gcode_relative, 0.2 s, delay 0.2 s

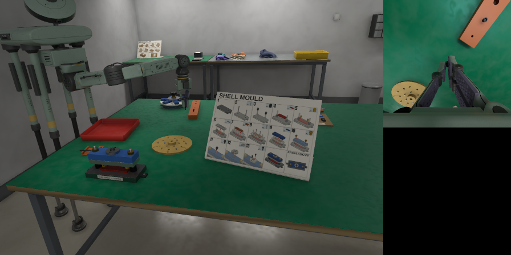R 768 311 121, 1 0 -100, 51 86 1, 5. Base. Camera 1608 -820 552, -53 75 -38, 83 56 -5

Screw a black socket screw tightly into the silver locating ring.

G91 G1 X6.4 Y-57.0 Z5.9 A0.0 B0.0 C0.0 S0.0
